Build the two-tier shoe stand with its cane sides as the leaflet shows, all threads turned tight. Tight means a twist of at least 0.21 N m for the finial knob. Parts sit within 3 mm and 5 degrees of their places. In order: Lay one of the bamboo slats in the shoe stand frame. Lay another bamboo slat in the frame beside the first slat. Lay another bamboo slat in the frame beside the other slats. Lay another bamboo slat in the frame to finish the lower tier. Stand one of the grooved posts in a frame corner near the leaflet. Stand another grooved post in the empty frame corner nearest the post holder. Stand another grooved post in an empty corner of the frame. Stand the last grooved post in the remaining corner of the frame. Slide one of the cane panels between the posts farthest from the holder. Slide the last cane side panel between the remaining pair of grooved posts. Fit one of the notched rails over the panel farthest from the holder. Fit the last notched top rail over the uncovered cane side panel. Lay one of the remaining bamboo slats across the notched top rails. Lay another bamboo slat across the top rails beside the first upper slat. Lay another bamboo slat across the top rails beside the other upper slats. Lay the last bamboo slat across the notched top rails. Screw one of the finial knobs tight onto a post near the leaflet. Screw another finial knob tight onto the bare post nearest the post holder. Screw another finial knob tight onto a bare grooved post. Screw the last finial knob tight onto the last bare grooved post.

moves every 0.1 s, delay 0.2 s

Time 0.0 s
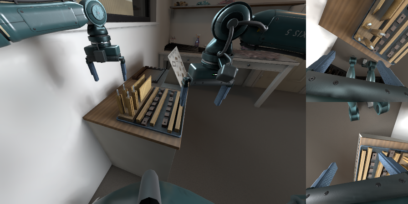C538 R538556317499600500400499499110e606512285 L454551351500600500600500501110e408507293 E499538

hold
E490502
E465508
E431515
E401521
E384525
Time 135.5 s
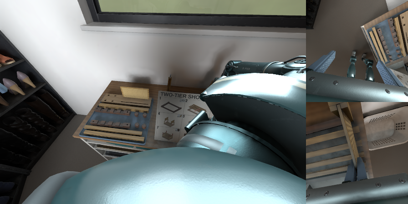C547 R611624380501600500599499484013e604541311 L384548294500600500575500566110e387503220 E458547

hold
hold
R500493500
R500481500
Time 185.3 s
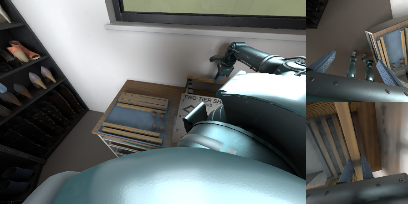C547 R607605394501599514523487596021e604545310 L384547294500600499575500566110e387503220 E458547

hold
R499502500
R499501499
R499501497
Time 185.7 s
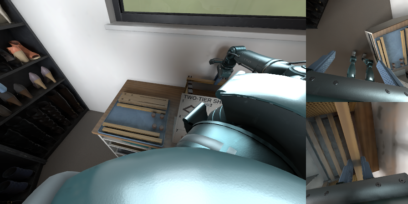C547 R607607394502598518523482596021e605545309 L384547294500600500575500566110e388503220 E458547

hold
R500500498
R500501499499500501500
R500501499497500501500
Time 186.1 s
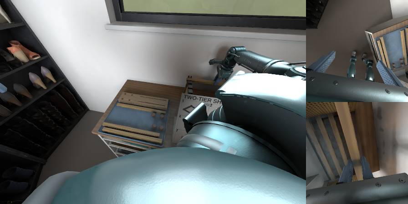C547 R607607393502598518523482596021e605545308 L384547294500600500575500566110e387503220 E458547

R500502500494500501500
R500504500491500502500
R500504501490500502500
R500502501491500502500
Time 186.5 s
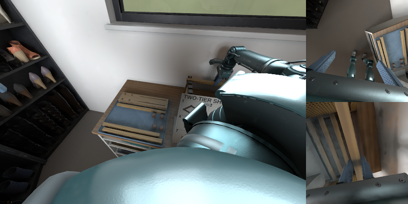C547 R607608393500599511524489597021e602544313 L384547294500600500575500566110e387503220 E458547

R500502501495500501500
R500502501
R500502500
R500502500
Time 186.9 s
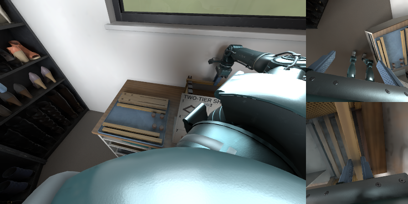C547 R607609393498600501524500597021e598542319 L384547294500600500575500566110e388503220 E458547

R500502500
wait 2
R500500501
R500497501
hold
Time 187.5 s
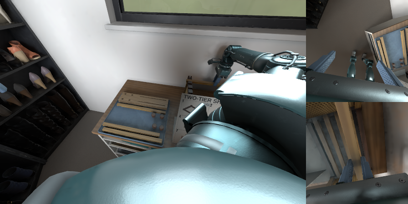C547 R607610393498600501524500597021e598542319 L384547294500600500575500566110e388503220 E458547

R499498500
R499500500
R500501500
R500502500
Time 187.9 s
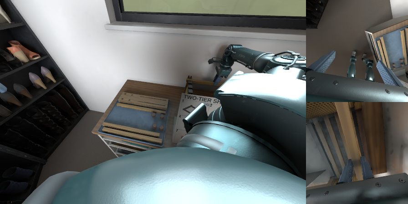C547 R607609393498600501524499597021e598542319 L384547294500600500575500566110e387503220 E458547

R500503500
hold
R500502500
hold
